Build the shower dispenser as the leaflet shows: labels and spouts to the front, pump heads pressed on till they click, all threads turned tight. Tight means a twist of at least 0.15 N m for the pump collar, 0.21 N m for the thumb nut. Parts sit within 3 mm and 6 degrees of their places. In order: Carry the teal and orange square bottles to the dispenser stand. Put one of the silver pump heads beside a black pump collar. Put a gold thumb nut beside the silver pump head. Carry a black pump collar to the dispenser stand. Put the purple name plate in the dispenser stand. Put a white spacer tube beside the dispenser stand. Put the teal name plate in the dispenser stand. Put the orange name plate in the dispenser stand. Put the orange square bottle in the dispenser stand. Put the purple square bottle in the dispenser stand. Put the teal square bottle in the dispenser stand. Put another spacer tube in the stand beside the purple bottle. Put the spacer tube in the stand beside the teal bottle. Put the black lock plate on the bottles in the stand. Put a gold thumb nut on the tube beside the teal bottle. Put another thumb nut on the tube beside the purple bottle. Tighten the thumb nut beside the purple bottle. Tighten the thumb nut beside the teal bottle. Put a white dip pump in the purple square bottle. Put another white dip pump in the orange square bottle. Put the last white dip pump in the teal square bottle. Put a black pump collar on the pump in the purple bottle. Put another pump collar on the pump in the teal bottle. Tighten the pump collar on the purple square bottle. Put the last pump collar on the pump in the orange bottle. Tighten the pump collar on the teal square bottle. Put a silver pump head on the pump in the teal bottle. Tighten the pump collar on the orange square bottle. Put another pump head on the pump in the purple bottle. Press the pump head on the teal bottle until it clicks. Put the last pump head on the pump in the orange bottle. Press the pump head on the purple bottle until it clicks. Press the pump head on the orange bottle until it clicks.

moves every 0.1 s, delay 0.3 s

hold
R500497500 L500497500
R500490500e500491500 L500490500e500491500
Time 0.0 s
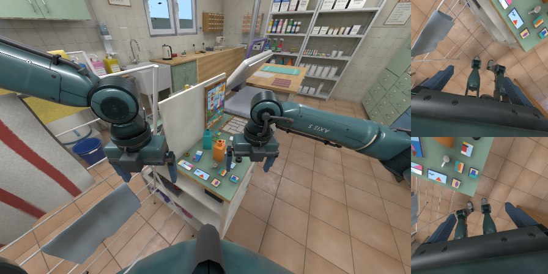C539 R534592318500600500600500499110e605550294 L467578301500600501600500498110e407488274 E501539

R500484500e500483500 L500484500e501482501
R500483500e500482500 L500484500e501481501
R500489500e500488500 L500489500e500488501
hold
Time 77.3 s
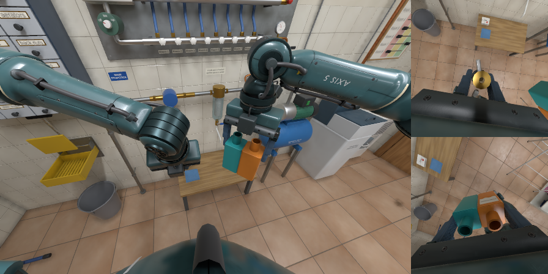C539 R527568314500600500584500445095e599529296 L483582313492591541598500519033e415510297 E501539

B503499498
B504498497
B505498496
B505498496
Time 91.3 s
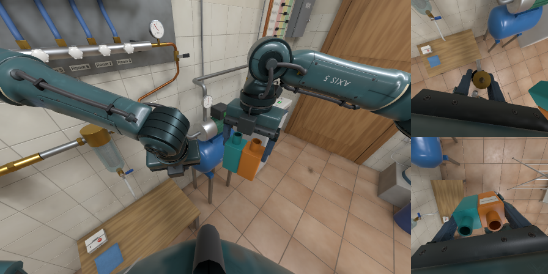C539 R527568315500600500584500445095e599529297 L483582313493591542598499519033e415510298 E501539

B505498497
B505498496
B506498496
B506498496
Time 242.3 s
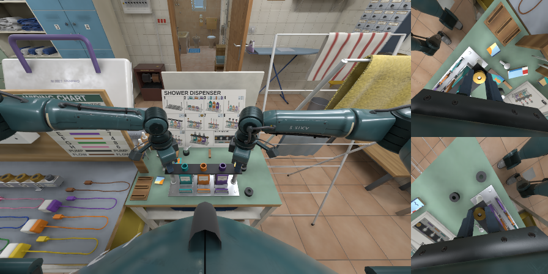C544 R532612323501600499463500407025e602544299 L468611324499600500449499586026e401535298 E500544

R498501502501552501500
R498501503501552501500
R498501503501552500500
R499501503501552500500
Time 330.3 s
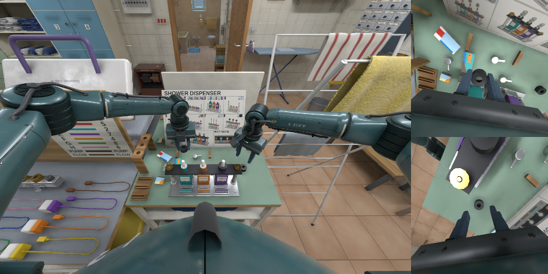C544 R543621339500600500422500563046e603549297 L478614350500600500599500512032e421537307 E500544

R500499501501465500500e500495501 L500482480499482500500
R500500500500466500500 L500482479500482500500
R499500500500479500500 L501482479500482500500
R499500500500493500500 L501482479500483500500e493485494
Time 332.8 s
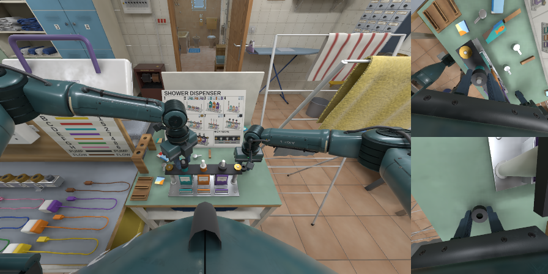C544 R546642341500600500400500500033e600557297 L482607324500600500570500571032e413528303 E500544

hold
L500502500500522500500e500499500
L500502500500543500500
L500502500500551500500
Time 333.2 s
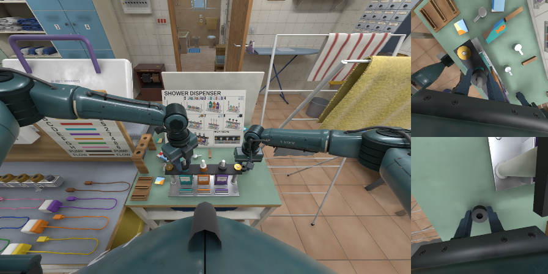C544 R546642341500600500400500500033e600557297 L482609324500600500570500571032e414530304 E500544

L500502500500552500500e502502501
L501502500500553500500
L501502500500553500500
L500502500500552500500e502503501
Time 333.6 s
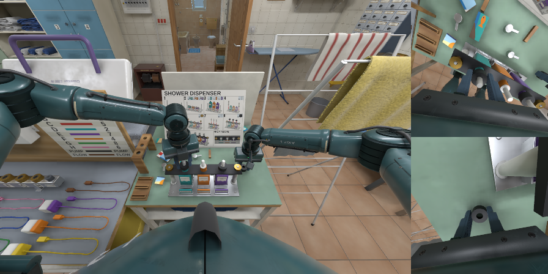C544 R546642341500600500400500500033e600557297 L482609324500600500598500519032e414531304 E500544

L500502500500552500500
L500502500500552500500
L500502500500553500500e500501500
L500502500499553499500
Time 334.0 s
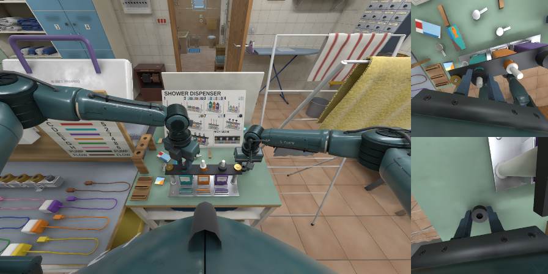C544 R546642341500600500400500500033e600557297 L483609324500600500583500445032e414531304 E500544

L500502499499552500500
L500502499500552499500e500501500
L500502499500553499500
L500502499499552499500
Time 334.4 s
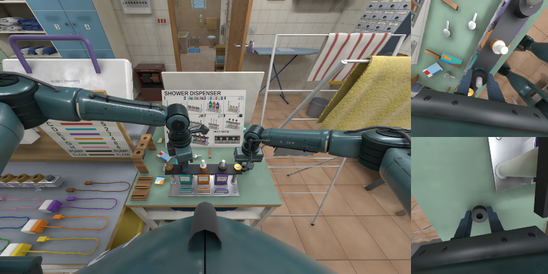C544 R546642341500600500400500500033e600557297 L483609324500600500529500404032e414532304 E500544

L500502499499552500500
L500502499499552499500e500502500
L499502499499553499500
L499502499499553500500
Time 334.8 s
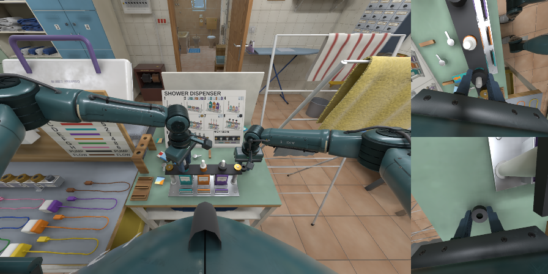C544 R546642341500600500400500500033e600557297 L483609324500600500446500416032e414533304 E500544

L499502499499552500500e500501500
L499502499499552500500
L499502499499553500500
L499502499499553500500e500500500
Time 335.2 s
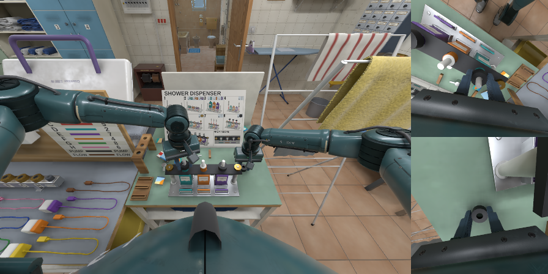C544 R546642341500600500400500500033e600557297 L483609323500600500402500478032e413533304 E500544

L499502500499552500500
L499502500499552500500
L499501500499549500500
L499501500499531500500
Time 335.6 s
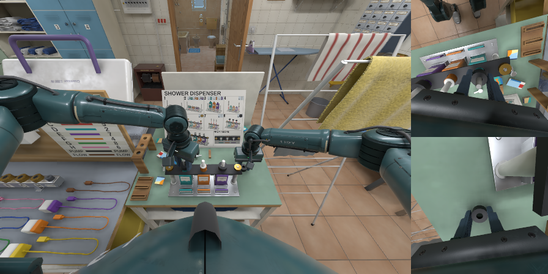C544 R546642341500600500400500500033e600557297 L483609323500600501415500553032e413534304 E500544

L500501500499511500500
hold
hold
L500501499500501501510
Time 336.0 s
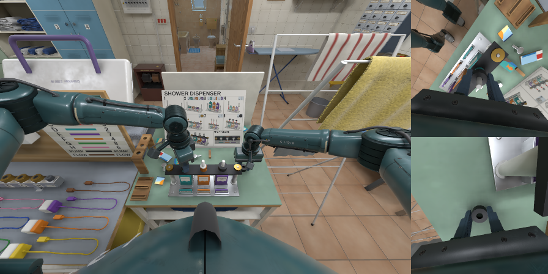C544 R546642341500600500400500500033e600557297 L482609323500600500456500590032e412534303 E500544

hold
L500501500499500500500
hold
L500500500500496500500
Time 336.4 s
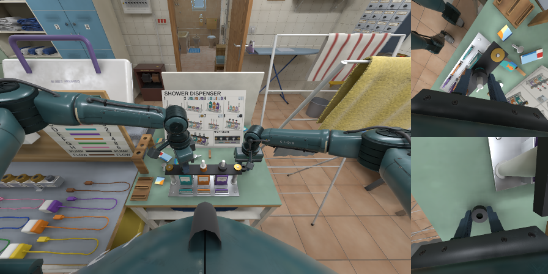C544 R546642341500600500400500500033e600557297 L482610323500600501457499590041e413535304 E500544

L500499500500477500500e501496500
L500499500500456500500
L500500500501447500500
L500500500501445501500e500497500
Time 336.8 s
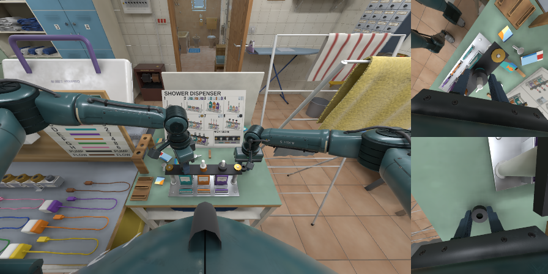C544 R546642341500600500400500500033e600557297 L482610323500600500451500587042e413535304 E500544

L500500501500445501500
L500499501500445500500
L500500500500445500500e501497500
L500500500500444500500
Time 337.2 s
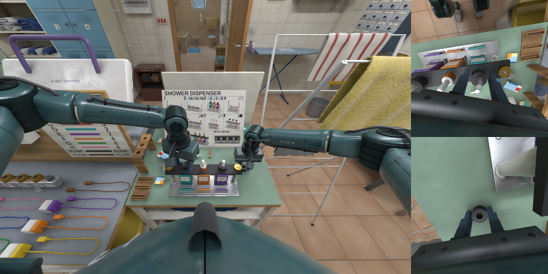C544 R546642341500600500400500500033e600557297 L482610323500600500404500527042e413534304 E500544

L501500500500444501500
L500500500500445501500e500499500
L500500500501445500500
L500500500501445500500e501497500
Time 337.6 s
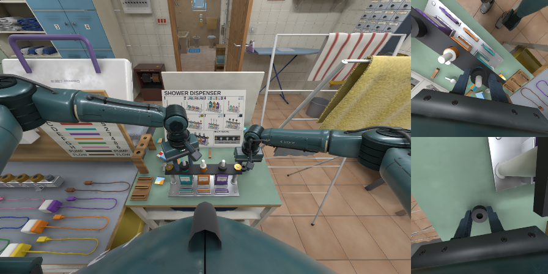C544 R546642341500600500400500500033e600557297 L482609323500600500416500447042e413533304 E500544

L500500500500445500500
L501500500500445500500
L501500500500445500500e503499501
L500500500500445501500
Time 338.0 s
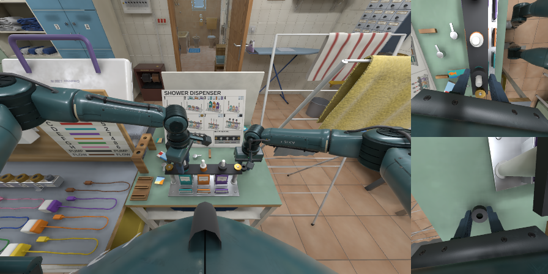C544 R546641341500600500400500500033e600557297 L482609323500600500482500402042e413532304 E500544

L500499500500445500500e501497500
L500500500500445500500
L500500501500445500500e501497500
L500500501500445500500
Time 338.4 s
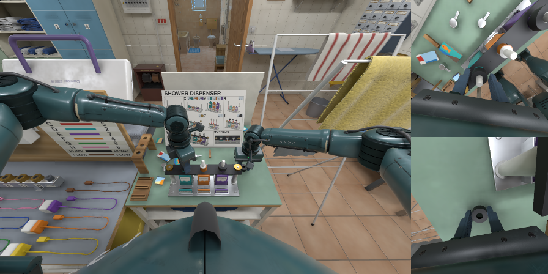C544 R546642341500600500400500500033e600557297 L482609323500600500561500421042e414532304 E500544

L500499500500445501500
L500500500500445501500e503497501
L500500500501444500500
L500500500501444500500
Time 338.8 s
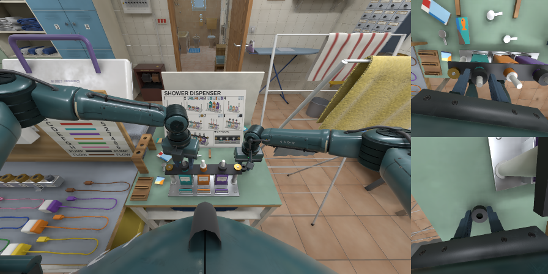C544 R546642341500600500400500500033e600557297 L483609324500600500600500491042e414531304 E500544

L500500500500445500500e502496500
L500500501500445500500
L501499500500445500500
L500500500500449500500
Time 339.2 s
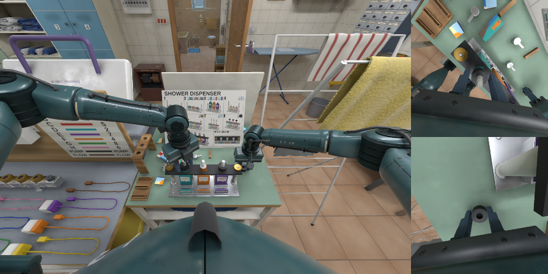C544 R546642341500600500400500500033e600557297 L483610323500600500573500568042e414530304 E500544

L500500500500468501500
L500500500500488501500
hold
L500500500501500500482
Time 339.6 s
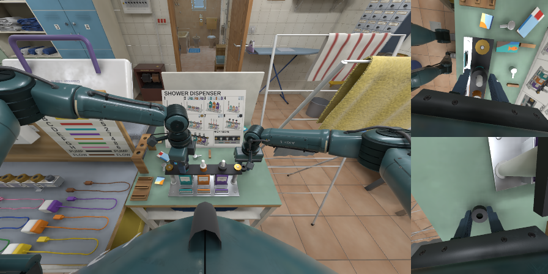C544 R546642341500600500400500500033e600557297 L483609324500600500506500600042e415529304 E500544

hold
hold
hold
L500500500499504500500e501497500
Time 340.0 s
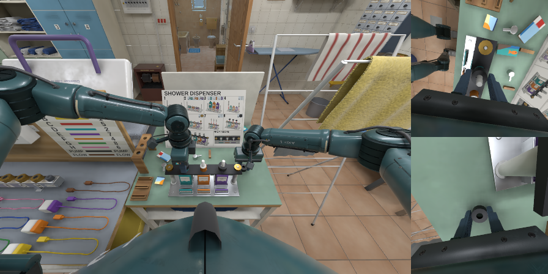C544 R546642341500600500400500500033e600557297 L483609324500600500502500600033e415529304 E500544

L500500500499523500500e501497500
L500500500500544499500
L500500500500554499500
L500500500500556500500
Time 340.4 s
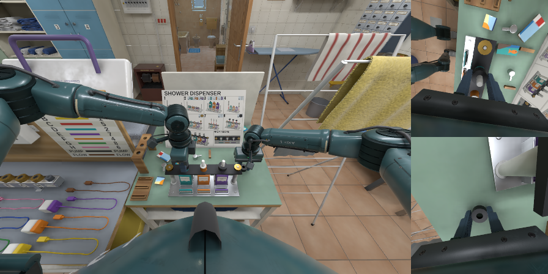C544 R546642341500600500400500500033e600557297 L483609324500600500508500600032e415529304 E500544

L500500500499555500500e499502500
L500500500499555500500
L500500500500555500500e500500500
L500500500500556500500
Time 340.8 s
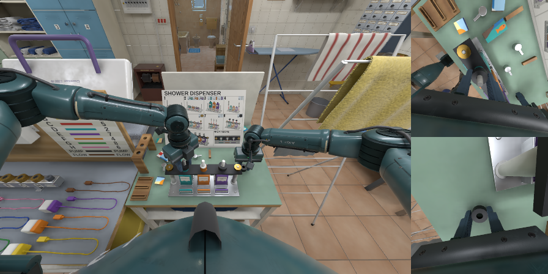C544 R546642341500600500400500500033e600557297 L483609324500600500577500564032e414530304 E500544

L500500500499556500500
L500500500499556500500e500500500
L500500500500556500500
L500501500500556500500
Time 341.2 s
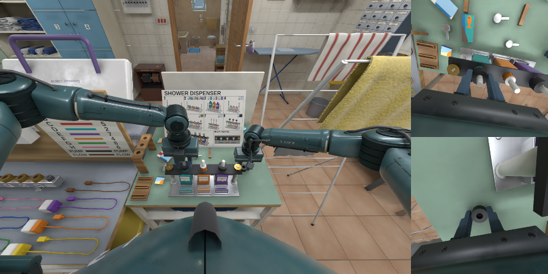C544 R546642341500600500400500500033e600557297 L483609324500600500599500486032e414531304 E500544

L500501500500555500500
L500500500500555500500e503499501
L500501500500555500500
L500501500500556500500
